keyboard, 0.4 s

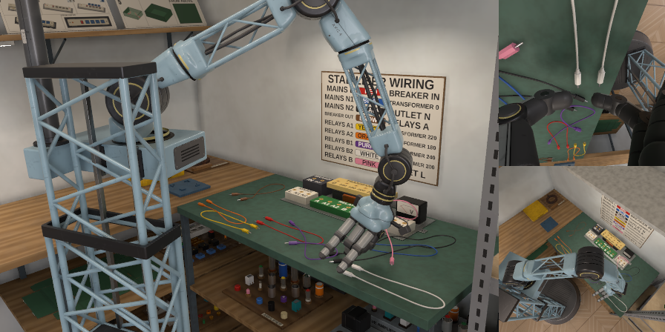R 270 612 1147, -29 94 15, -72 -11 -68, 26, tips 0 -25 158, 30 121 160, 0 24 160, -30 122 159. Camera 1505, -1 29 96, 100 5 0

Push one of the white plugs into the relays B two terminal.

> f9 s1
